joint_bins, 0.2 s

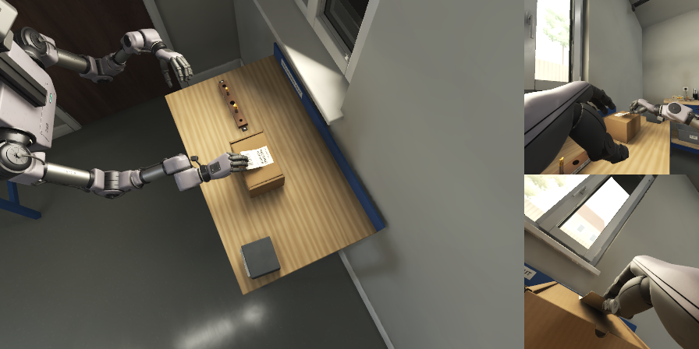R joints 25 0 89 28 -22 -23, 732 -221 942, 83 17 -53, 53 6 85, 0, tips 15 38 125, 21 50 126, 5 54 125, -11 49 121, -28 49 109. L joints 13 21 124 76 -61 5, 513 126 1007, 12 -83 -55, -76 28 -59, 68, tips 15 -6 124, 24 -88 126, 5 -88 125, -14 -88 122, -36 -86 109. Torso joints 363. Base. Camera 768 -706 2026, 2 36 -93, 99 -14 -3

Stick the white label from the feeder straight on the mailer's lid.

128 128 130 126 126 131 0 128 127 128 128 130 129 128 129 128 128 129 128 128 129 128 128 128 128 128 128 128 179 128 128 128 128 128 128 128 128 128 128 128 128 128 128 128 128 128 128 128
